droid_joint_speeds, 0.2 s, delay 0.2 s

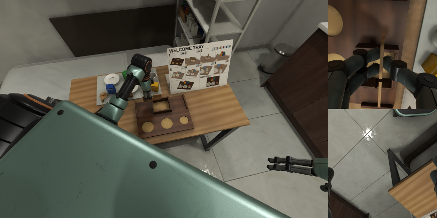R joints -8 90 143 84 -85 -37, 314 -326 340, 0 0 -100, 0 100 0, 126, tips 0 -75 146, 12 74 147, -12 74 147. L joints 11 16 96 18 -109 -139, 461 316 141, -4 -3 -100, 78 62 -5, 0, tips 0 7 145, 12 -9 146, -12 -9 146. Torso joints 859. Base. Camera 111 29 802, 42 22 -88, 46 -89 0

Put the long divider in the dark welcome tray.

[0.00, 0.01, 0.00, 0.00, 0.01, 0.01, 0.00, 0.000, 0.000, 0.000, 0.000, 0.000, 0.000, 0.000, 0.000, 0.000, 0.01, -0.14, -0.22, -0.13, 0.20, -0.04, 1.00, 0.000, 0.000, 0.000, 0.000, 0.000, 0.000, 0.000, 0.000, 0.000, 0.000, 0.000, 0.000, 0.00]
